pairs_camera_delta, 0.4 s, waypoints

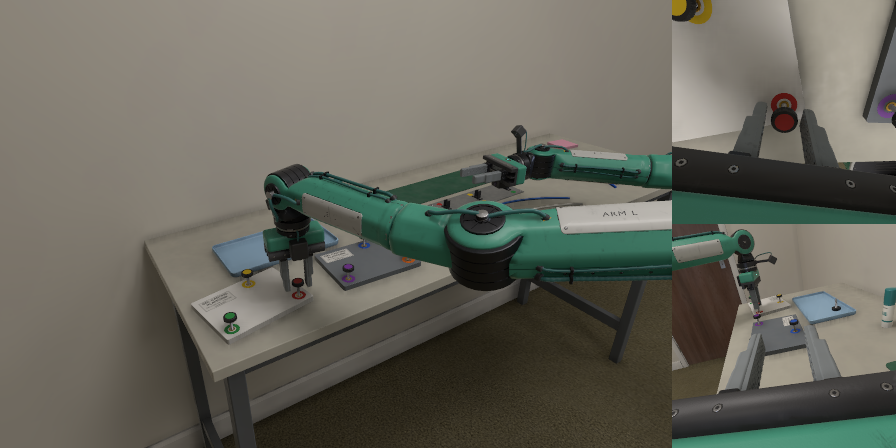R 333 -119 1178, -93 19 -32, -37 -42 83, 40. L -78 117 968, 3 89 46, 94 -18 28, 34. Camera 590, -3 -89 -46

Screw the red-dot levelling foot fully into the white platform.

R: position x=-1 y=+0 z=+0 rotation rx=-0.4 ry=-0.3 rz=-0.3 | L: position x=+0 y=+0 z=+0 rotation rx=-0.2 ry=-3.6 rz=-1.9 grip=-10
